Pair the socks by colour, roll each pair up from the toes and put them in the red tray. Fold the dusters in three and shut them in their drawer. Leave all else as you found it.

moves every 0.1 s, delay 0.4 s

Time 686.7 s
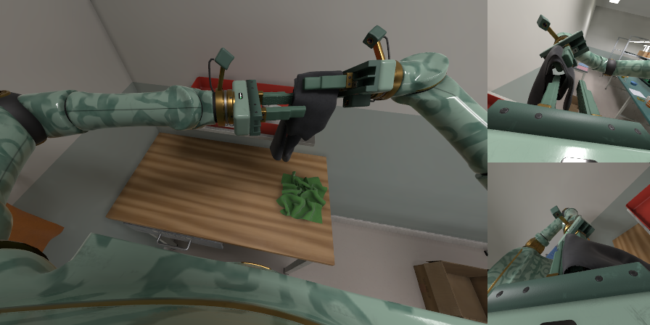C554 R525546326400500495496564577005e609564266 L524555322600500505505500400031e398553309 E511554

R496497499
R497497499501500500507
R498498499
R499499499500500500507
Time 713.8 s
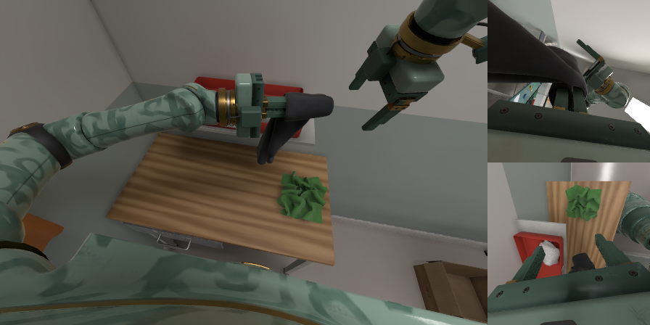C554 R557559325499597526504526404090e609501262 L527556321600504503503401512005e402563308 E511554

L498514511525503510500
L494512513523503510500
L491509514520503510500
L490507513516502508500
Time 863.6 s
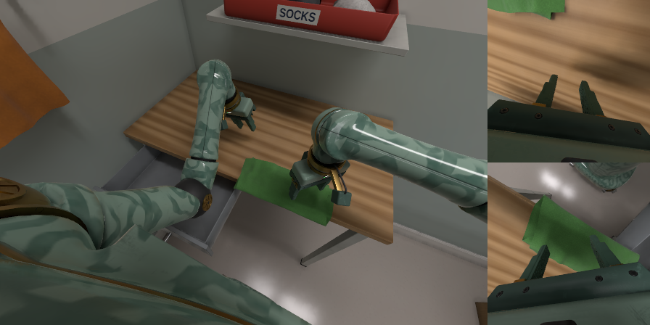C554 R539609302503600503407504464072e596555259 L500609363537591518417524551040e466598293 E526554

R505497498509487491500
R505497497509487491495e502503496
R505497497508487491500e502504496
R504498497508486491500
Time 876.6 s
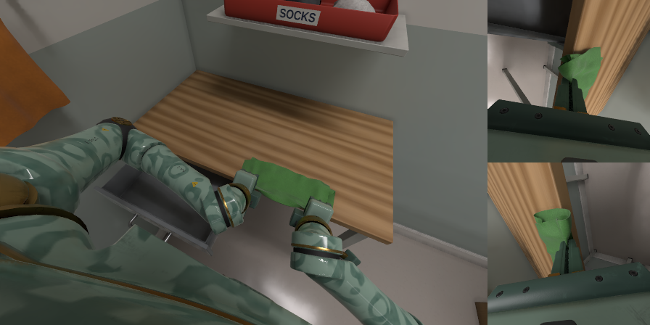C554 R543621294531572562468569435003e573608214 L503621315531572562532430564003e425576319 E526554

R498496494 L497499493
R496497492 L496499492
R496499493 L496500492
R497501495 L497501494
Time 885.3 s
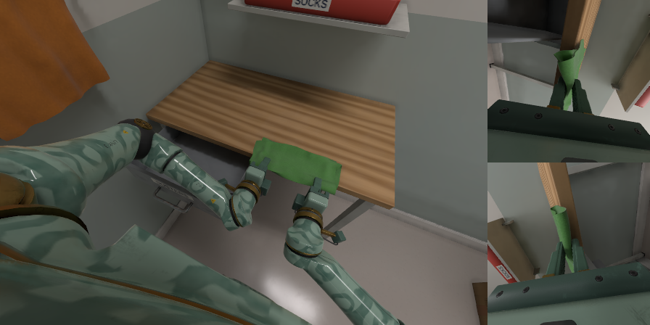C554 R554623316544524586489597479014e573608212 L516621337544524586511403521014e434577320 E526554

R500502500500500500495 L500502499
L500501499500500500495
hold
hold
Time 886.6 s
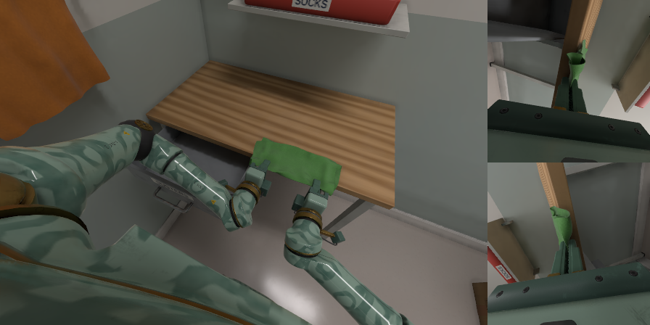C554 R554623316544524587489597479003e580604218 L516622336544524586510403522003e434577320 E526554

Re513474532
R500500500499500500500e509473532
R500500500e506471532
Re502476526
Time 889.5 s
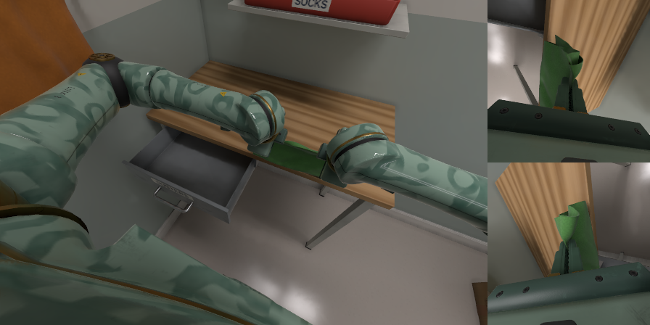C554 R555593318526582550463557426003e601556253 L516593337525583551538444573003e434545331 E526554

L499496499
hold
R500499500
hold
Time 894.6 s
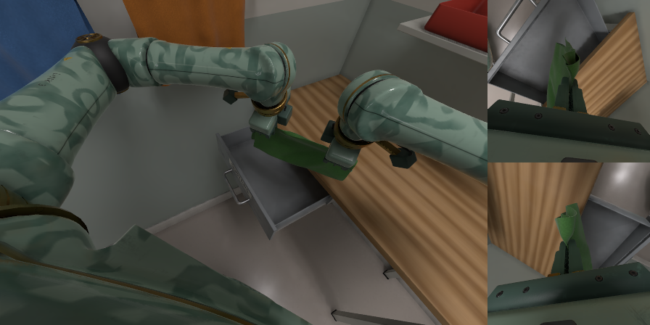C554 R553588317521592533451539422003e598547259 L516588340520592533549461578003e434542332 E526554

R493505505497512503500 L506505519497512502500
R493506505497512504500 L506506518497512503500
R494507505497512504500 L506507516497512503500
R494511503497511504500 L507511515498512503500
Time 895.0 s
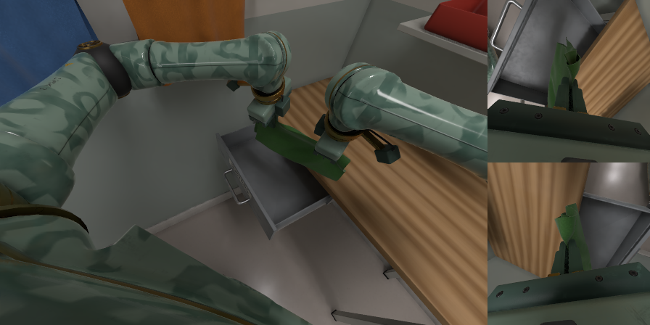C554 R550589320523594525438534430003e593545263 L518590348522594525562467571003e435544331 E526554

R494514503497511504500 L507514514498511504500
R493520503497511504500 L507519513498511505500
R493525502497511505500 L507524512498511505500
R495528502497509505500 L507528510498509504500
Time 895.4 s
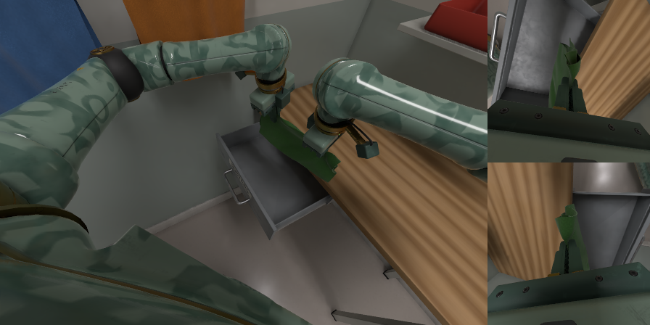C554 R548593322522596517425527440003e589545266 L521593355521596516576473560003e439547331 E526554

R498528502498507505500 L506528507498506504500
R500529501499503504500e497524495 L504529504499503504500
R502529501499501503500e498524494 L503528503499501503500
R503530501499500503500e497522494 L503529502499500503500
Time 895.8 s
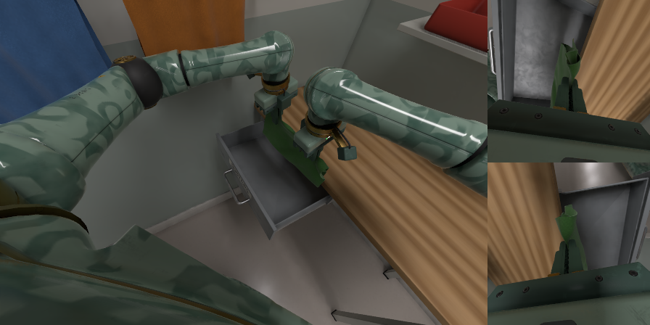C554 R545602323517598509414520452003e585550267 L524602361517598509586481548003e448551330 E526554

R503530501499500503500e497520494 L503529502499500503500
R503530500499500503500 L503530501
R502530500499499503500 L502530500500500502500
R498528499499499502500 L498528499499500502500
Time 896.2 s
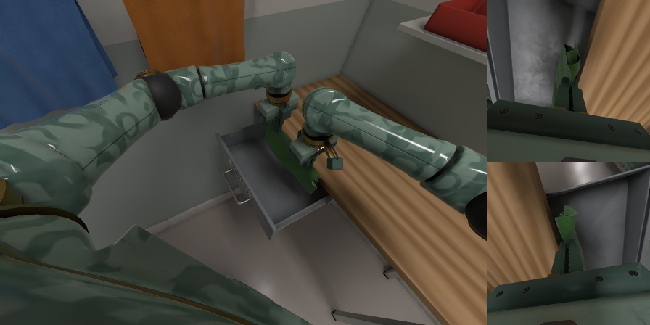C554 R545614324512599506411514456003e583559265 L526614363512599506589487544003e456557328 E526554

R494526496499500502500 L493525497499500503500
R486523492499500503500 L486522493499500503500
R480520488499499504500 L480520489499500503500
R477519487499500503500 L477519488499500503500
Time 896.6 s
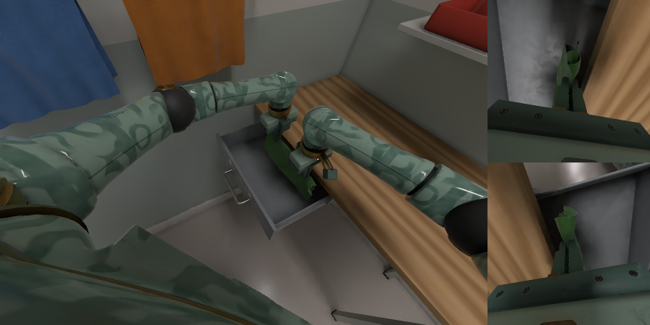C554 R546627325508600504411509455003e581567263 L527628363508600504589491545003e461562324 E526554

R478519488499500503500 L477518488498500503500
R479518488498500503500 L478517489498500503500
R480516488498500504500 L479516489498500504500
R482513490499500503500 L481513490498500504500
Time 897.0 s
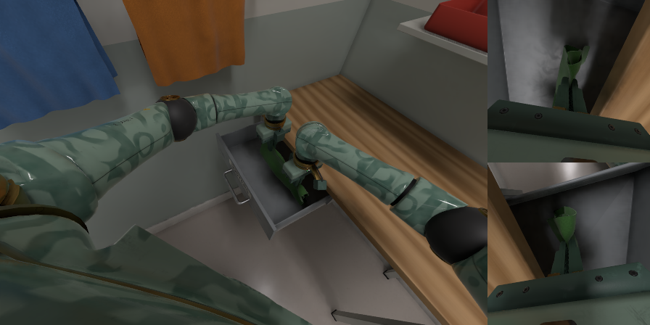C554 R540637322504600502411504455003e577572262 L521637360504600503589495545003e456567324 E526554

R484512491499499503500 L483512492
R486509492499500503500 L486509493499500502500
R488508493499500502500 L488508494499500502500
R491505494499500502500 L491505495499500502500
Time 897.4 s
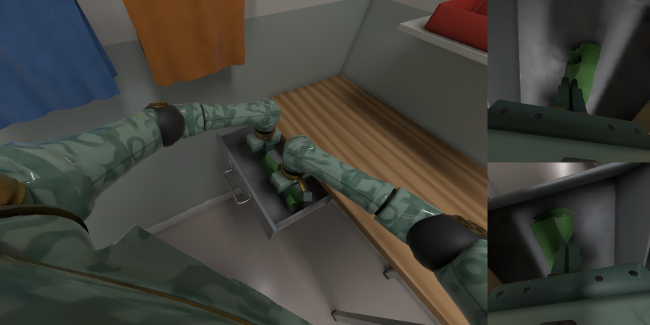C554 R531645317500600499410499456003e573577261 L512645356499600500589501545003e450570323 E526554

R493504496 L493504496499500502500
hold
hold
R500499499
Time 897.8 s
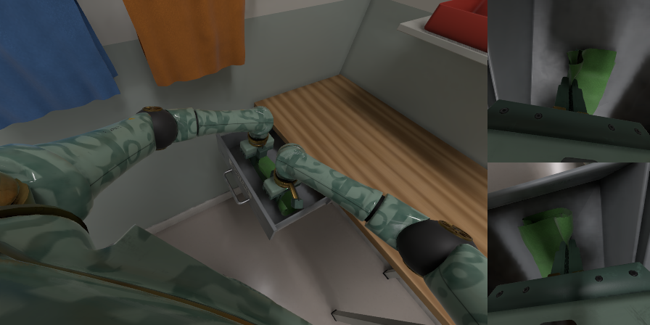C554 R526649315496600498411496455003e571579260 L506649353497600498589504545003e447572323 E526554

L500499500
R500500499500500500513 L500499500500500500513
R500500499 L499499500
R499499498500500500513 L499499499500500500527
R498499498 L497499498
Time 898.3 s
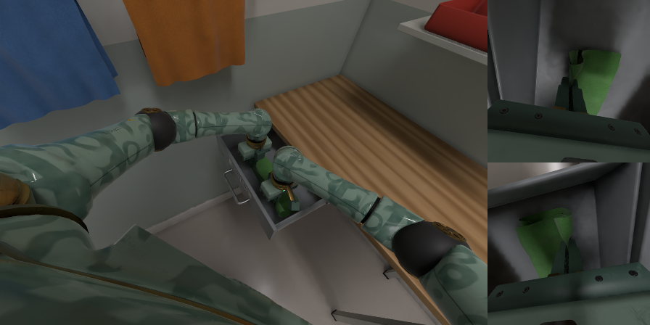C554 R524649314495600498411495455003e570580260 L505650352495600498589505545003e446572323 E526554

R497498498 L496498497
R496496498 L496496498
R496494498 L497494498
R496491498 L497490498
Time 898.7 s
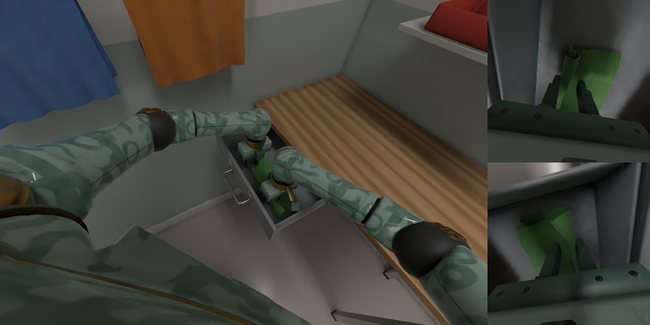C554 R524649313495600498411495456029e570580260 L505649352495600498589505545030e446572323 E526554

R497487498 L496486498
R498480498 L498481499501500499500e490488506
R500475499501500498500 L500476499501500498500
R503469501501500497500 L502469501501500497500
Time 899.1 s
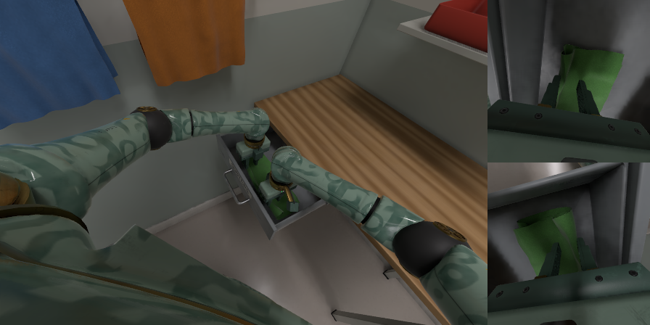C554 R523648313495600498411495455029e570579260 L503648352495600498589505545030e443571323 E526554

R505465502502500496500 L504464502502500496500
R508461503503500494500 L507460503503500494500
R510459504504500492500 L509458504503500493500
R510460505504500491500 L510459505504500492500
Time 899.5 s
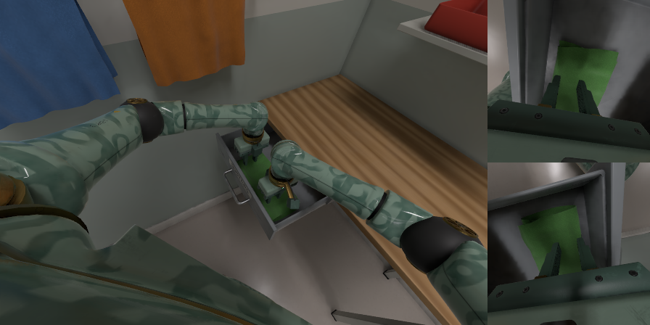C554 R522639312497600499411497455029e573575262 L503639351497600499589503545030e438565326 E526554

R510462506503500492500 L511462505504500492500
R509469505503500493500 L509469504503500493500
R507476503502500495500 L507477503502500495500
R504487501501500497500 L504487501
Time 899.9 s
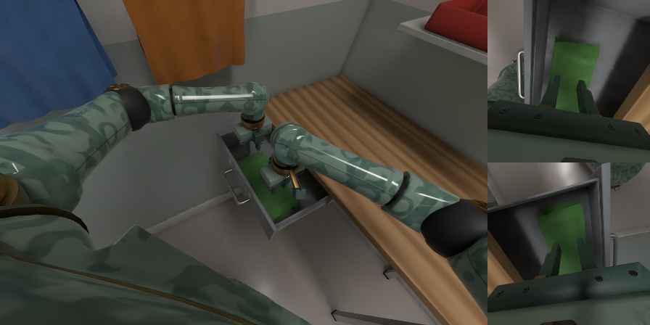C554 R525622314506600504411507455029e577564267 L506622353507600504589492545030e433559328 E526554

L501495500
hold
hold
hold
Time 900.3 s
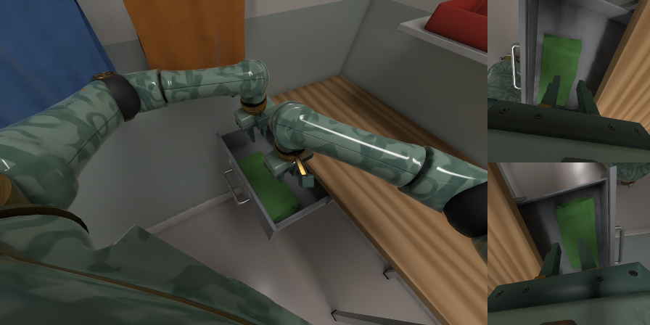C554 R529610316515599508412517456029e578555269 L509610355515598508588483544030e432555329 E526554

hold
R502497500502499499500 L501498498502500499500
R505495500503499498503 L503496496503499497500
R508493500505498497500 L504494494505498496500
R510492501506497496500 L505492492506497496503
R512490501508497495500 L507490490508497495500
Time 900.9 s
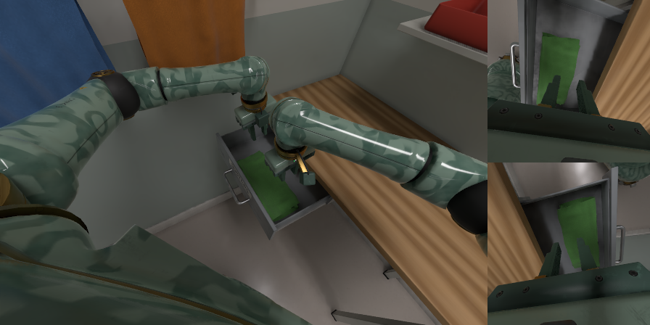C554 R529610316515598508412517456029e578555269 L509610354515598508588483544030e431555329 E526554

R513488501509496494500 L507489489509496494503
R515486501511495493500 L507488487511496493500
R517484501512495492505 L509486486512495492500
R519484501513495491500 L509485486513495491500
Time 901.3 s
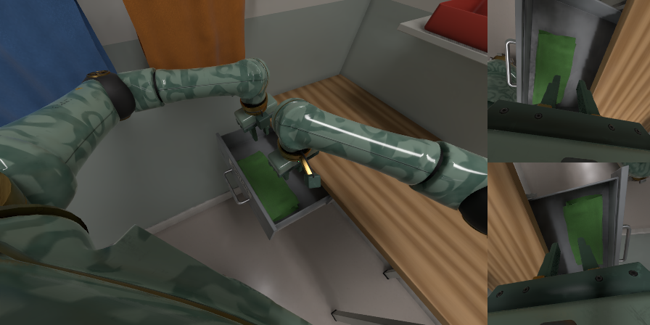C554 R533607316520597516415525454032e582553268 L511607352521596516585474545033e429555329 E526554

R519484501514495491500 L509486486513494490504
R518485502514494490500e513498492 L508487487514494490500
R517486502514494490503 L507487488514494491500
R516488501514494491500 L506487490514494491500
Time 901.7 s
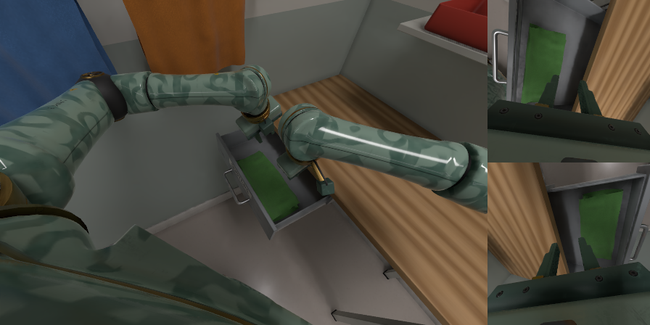C554 R539601317529590533421542454037e588549266 L515602347529590533578458545035e426556328 E526554

R515488501514494491500 L505488491514494491503
R514489501514495490500 L505488491514495491500
R514488502514495490503 L505488491514495490500
R514489501514494491500 L504488491514494490500
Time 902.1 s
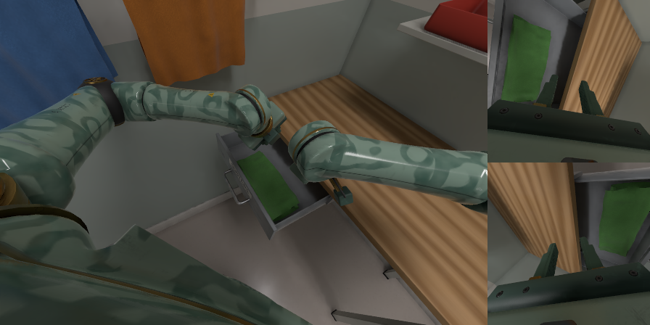C554 R547595317537576553433562459040e594549262 L518596342537576553567438541039e427559327 E526554

R514489501514494491500 L503489490514494491503e512516495
R513489500514494491500 L503489491514494491500
R512488501514494491503 L503488491514494490500
R512489501514494491500 L502489491514494490500
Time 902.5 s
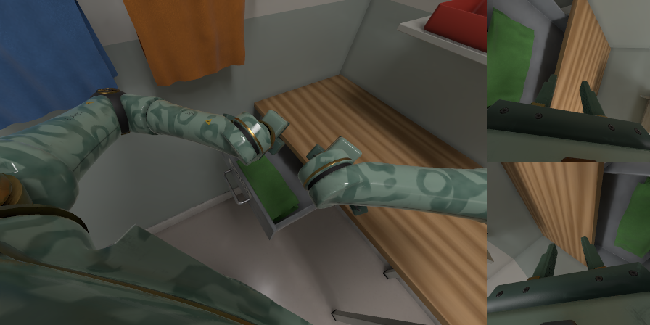C554 R553590318542558570446578468043e599549258 L520591338542558570554422532042e430565325 E526554

R512489500514494490500 L501489491514494491503
R511490499514494490500 L501489491515493491500
R511490499515494491503e508494493 L500489491515493490500
R511490499515494491500e507493494 L499490491514494490500
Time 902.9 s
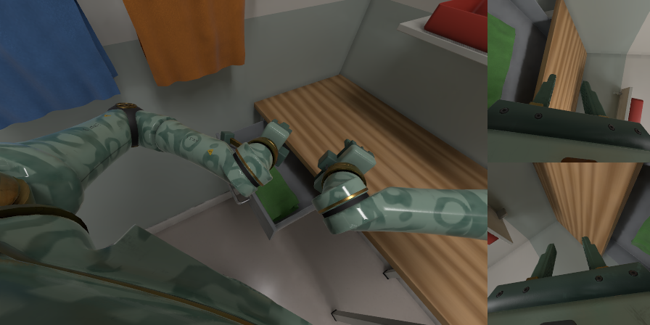C554 R559586318541537583460589481046e603549253 L521586334542536583540410519045e435573322 E526554

R510490500514494491500e506493495 L499490492514494491503
R509491500514494491500e504495496 L499490492514494491500
R509491499514495491503 L498491492514494491500
R508491498514495491500 L497491492514494490500
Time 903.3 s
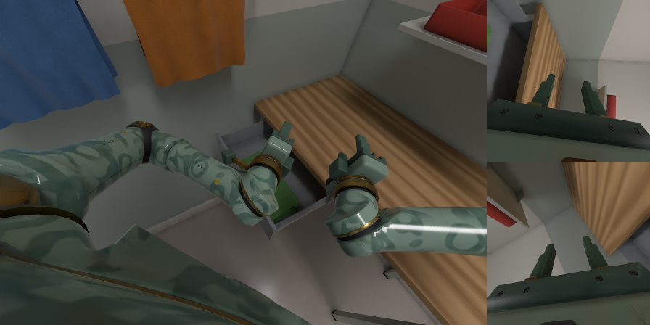C554 R564581318537513592474597497049e607546250 L521582330538513592525403503048e440581318 E526554

R507492498514494491500e506505491 L497492492514494490503
R506493498514494491500e507509489 L497493493514495491500
R506495498513494491500e506510489 L497493494513495492500
R505495498511495492500e505509491 L496495495511495493500e504510490
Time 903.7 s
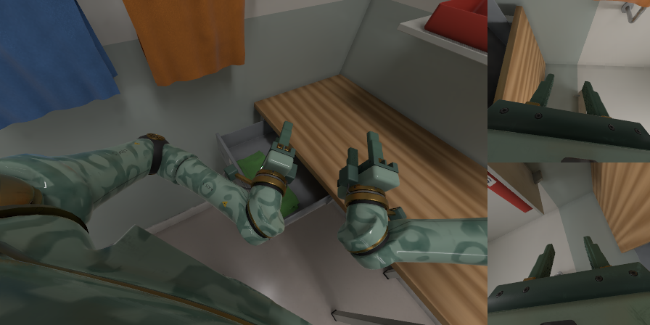C554 R568578318530489595487598515052e609545248 L520578327530489595512402485051e444586313 E526554

R504496498510496494503e504509492 L496495496510495493500e502511489
R503497498509496495500e503508494 L496496496509496494500e501510491
R502497499507497495500 L496497497508497495500e501507493
R502498499505498496500e502505496 L497499498505498496500e500506494
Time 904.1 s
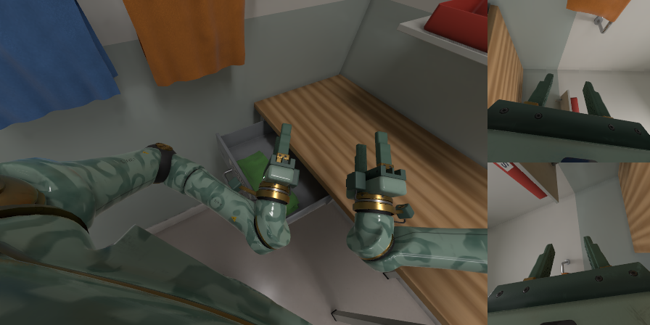C554 R570575318519468593498594533052e611548244 L519575324520468593501406467054e446590310 E526554

R501498499504498497500 L498498498504498497500
hold
hold
R499500500501500500500
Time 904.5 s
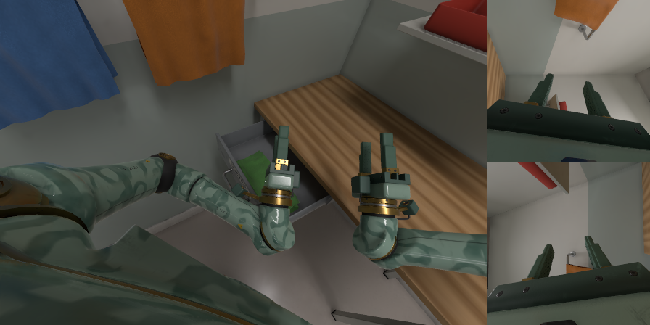C554 R572574317512456589504590544055e612551242 L517574323512455589495411456054e447593306 E526554

hold
R500499499
R500499499 B500500501
B502500508
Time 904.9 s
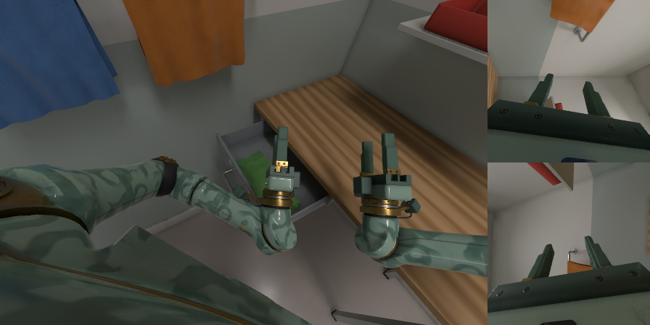C554 R572574317510453588505589546055e612551241 L517574323509453588494412453054e447594306 E526554

B504499520
B507499533
B509500546
B511500557
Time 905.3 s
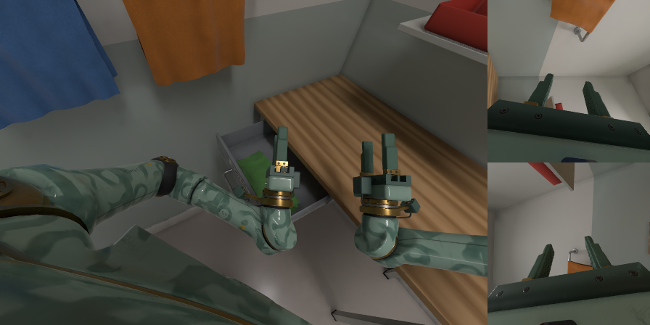C554 R572574317510453588505588547055e612552242 L517574323509453588494412453054e447594306 E526554

B513499566
B515499572
B516499576
B516499577
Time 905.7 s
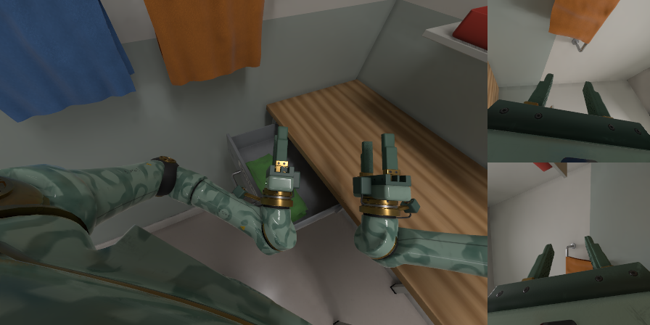C554 R572574317510453588505588547055e612552245 L517574323509453588494412453054e445594305 E526554

B515499574
B514500568
B512500561
B510499551
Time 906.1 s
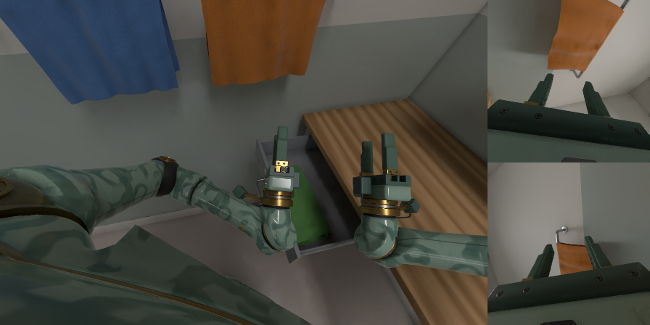C554 R572574317510453588505588547055e612552246 L517574323510453588494412453054e445594305 E526554

B508499539
B505500524
B502500510
hold
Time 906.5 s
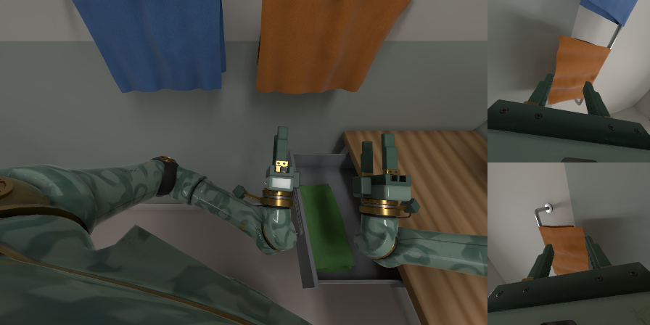C554 R572574317510453588505588547055e612552243 L517574323510453588494412453054e446593305 E526554

hold
hold
hold
hold
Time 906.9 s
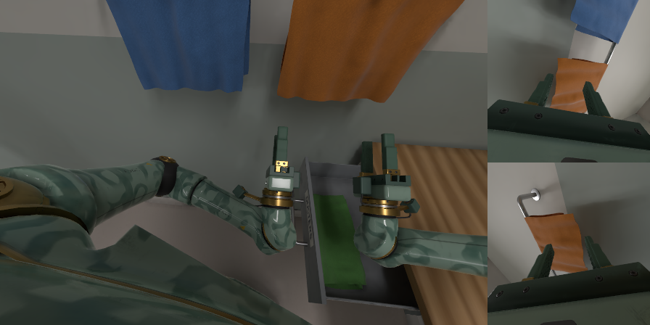C554 R572574317510453588505588547055e612552241 L517574323510453588494412453054e447594305 E526554

hold
R503496503502500500500 L501496504502500500500
R506491507504500500500e501500498 L503492509504500500503
R509487513506500499500e501502497 L505489514506500500500
